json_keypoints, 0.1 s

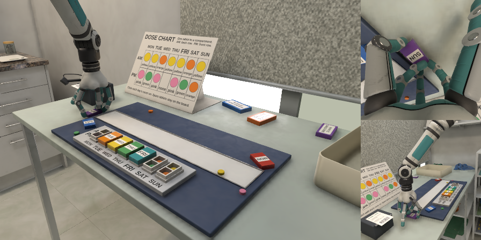R 541 446 21, 1 0 -100, 99 12 1, 47, tips 0 -56 147, 112 -37 130, 14 14 145, -13 14 145, 7 2 133. Base. Camera 151 -469 383, 61 69 -40, 75 -66 -1
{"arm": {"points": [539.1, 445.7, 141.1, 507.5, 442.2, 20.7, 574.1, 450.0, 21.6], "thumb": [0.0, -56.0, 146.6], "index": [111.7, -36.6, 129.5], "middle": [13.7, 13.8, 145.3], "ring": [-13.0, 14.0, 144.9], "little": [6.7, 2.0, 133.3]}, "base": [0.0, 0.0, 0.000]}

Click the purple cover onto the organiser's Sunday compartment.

{"arm": {"points": [538.2, 435.7, 175.6, 513.8, 433.1, 55.3, 565.9, 439.2, 56.0], "thumb": [0.0, -43.9, 145.0], "index": [111.5, -36.3, 128.7], "middle": [11.1, 4.3, 140.6], "ring": [-10.7, 5.2, 140.6], "little": [6.9, 2.0, 133.1]}, "base": [-0.2, -0.2, 0.000]}
